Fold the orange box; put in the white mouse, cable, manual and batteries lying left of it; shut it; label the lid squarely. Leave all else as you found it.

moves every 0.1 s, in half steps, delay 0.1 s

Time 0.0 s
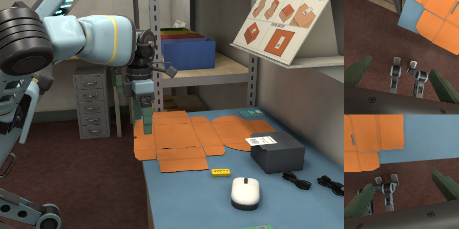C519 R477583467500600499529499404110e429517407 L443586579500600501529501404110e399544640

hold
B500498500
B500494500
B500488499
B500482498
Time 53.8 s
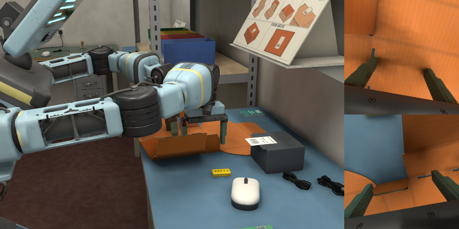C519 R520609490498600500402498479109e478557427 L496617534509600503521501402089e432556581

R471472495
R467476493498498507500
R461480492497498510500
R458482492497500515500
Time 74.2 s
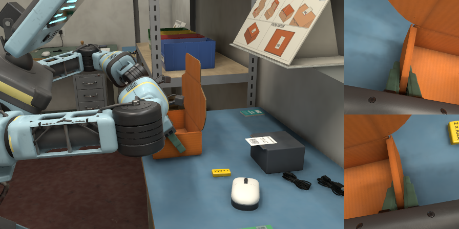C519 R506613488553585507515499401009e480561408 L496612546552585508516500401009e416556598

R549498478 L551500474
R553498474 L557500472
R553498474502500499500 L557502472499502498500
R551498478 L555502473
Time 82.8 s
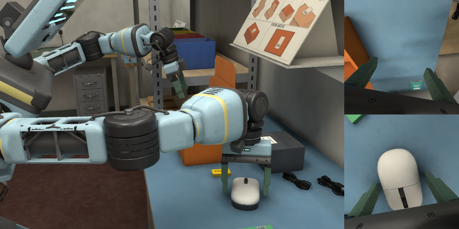C519 R539616431497599487403500525086e478561395 L508588566534594505518489598088e419545593

hold
R500500500500500500496
hold
R500500500500500500496
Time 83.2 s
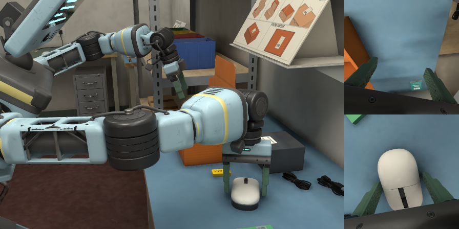C519 R539616431497599487403500525078e478561395 L508588566534594505518489598088e419545593

hold
R500500500500500500496
hold
R500500500500500500496
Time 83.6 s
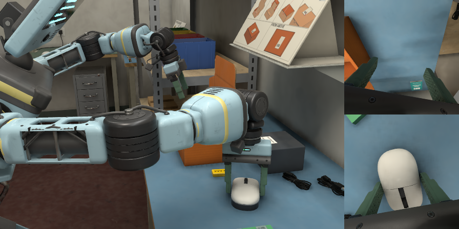C519 R539616431497599487403500525070e478561395 L508588566534594505518489598088e419545593

hold
R500500500500500500496
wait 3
R500498500
R500480500
R500460500
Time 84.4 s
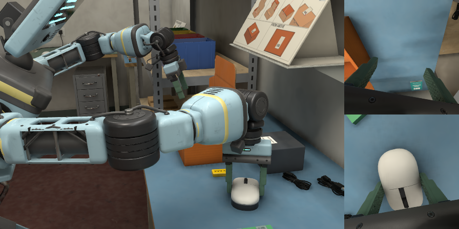C519 R539616431497599487403500525066e478560395 L508588566534594505518489598088e419545593

R498438501
R497432500
R500452500
hold
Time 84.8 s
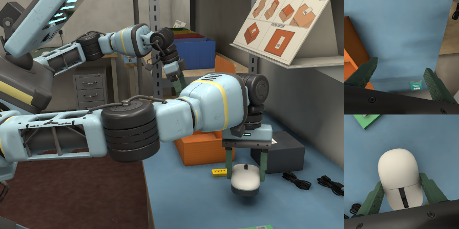C519 R539604431497599487403500525066e477555396 L508588566534594505518489598088e419545593

hold
hold
R507460502499496498500
R518426507500490497500
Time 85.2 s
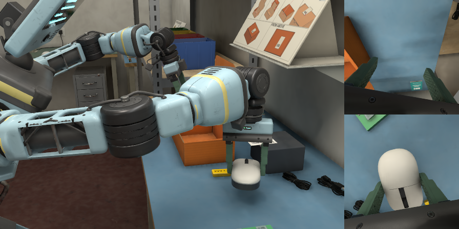C519 R539602431497599487403500524066e477553397 L508588566534594505518489598088e419545593

R539434518504476495500
R559470525504460495500
R552488526504450495500
R523490517503442498500
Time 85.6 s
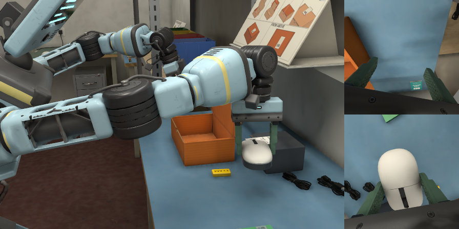C519 R549591435502599490400502502066e478549411 L508588566534594505518489598088e419545593

R486490511501442502500
R448494512499448506500
R427498516499454508500
R419498532500452513500e490492450
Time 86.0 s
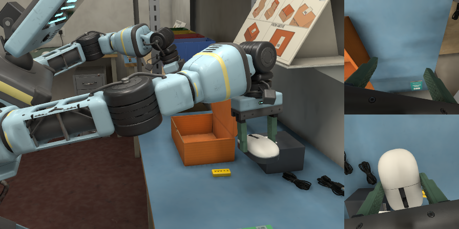C519 R543590438504600492407501463066e477549400 L508588566534594505518489598088e419545593

R419498552499450516500
R427498573500452510500
R439500584501454504500
R451502590503456500500
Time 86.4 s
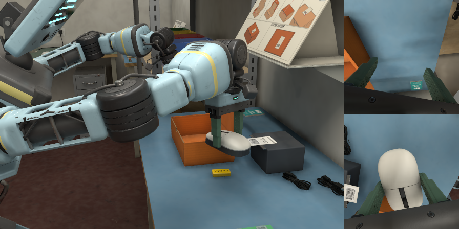C519 R528589450500600493427495432066e477548400 L508588566534594505518489598088e419545593

R458504593504458495500
R462504595504460489500
R463502596503460488500
R467502595503462488500
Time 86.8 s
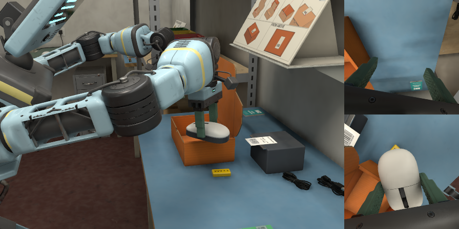C519 R519590471507600496452500412066e478548409 L508588566534594505518489598088e419545593

R474502598503460488500
R485502599500458490500
R496500604498458491500
R508498602498460497500
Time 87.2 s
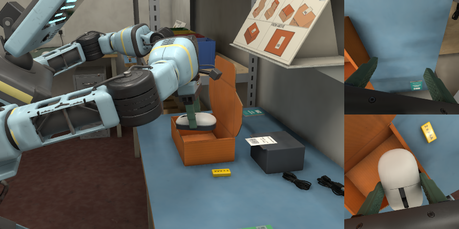C519 R515590492515599500481503402066e477548425 L508588566534594505518489598088e419544593

R515500599497460500500
R518514587497464500500
R519532574497470500500
R513556543498484501500
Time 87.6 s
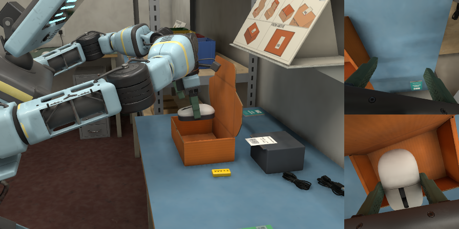C519 R518592512515599502509501400066e471550448 L508588566534594505518489598088e419544593

R507574515
R504582499
R500582497
R500562500500500500500
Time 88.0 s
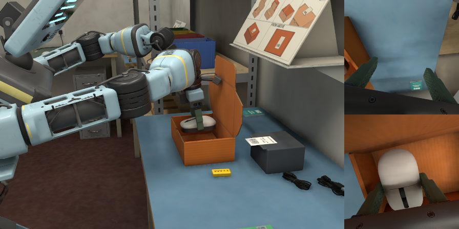C519 R519608516514599502514500401066e472559449 L508588566534594505518489598088e419545593

R502538499
R500516500
R499506498500500500510
R500502500500500500507
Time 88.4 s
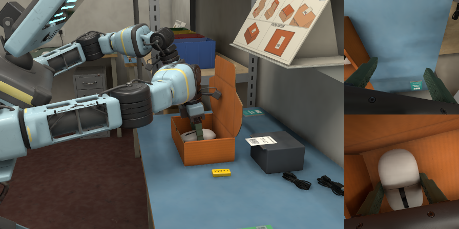C519 R519615516514599502514500401066e472561449 L508588566534594505518489598088e419544593

hold
hold
hold
hold
R499456498
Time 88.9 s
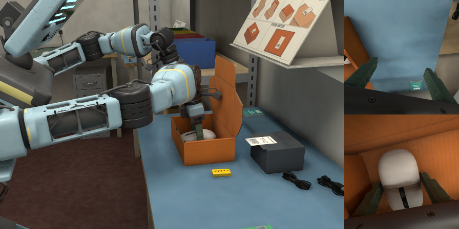C519 R519616516514599502514500401073e472562449 L508588566534594505518489598088e419545593

R499412498
R498394491
R500406477500506500500
R505438444503520500500
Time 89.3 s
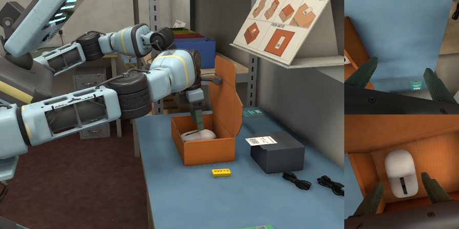C519 R519598515514599502513500401073e471551447 L508588566534594505518489598088e419545593

R506472412506532501500
R508492396506538501500e529488383
R507498394506540501500
R507500394506540501500
